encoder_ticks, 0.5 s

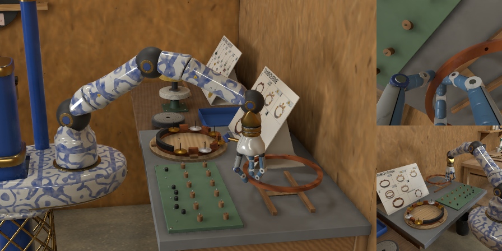R joints 28 48 2 66 -1 64 -37, 589 -265 929, 3 0 -100, 98 18 3, 7, tips 0 -16 145, 6 7 142, -5 7 142. Torso joints 522. Base. Camera 71 -1758 1705, 19 91 -36, 98 -21 0
2369,2596,2074,2800,2036,2781,1632,7,0,-16,145,6,7,142,-5,7,142,522,0,0,2048

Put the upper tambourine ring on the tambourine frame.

2368,2552,2072,2873,2038,2751,1643,6,0,4,133,-12,-7,127,12,-8,127,522,0,0,2048
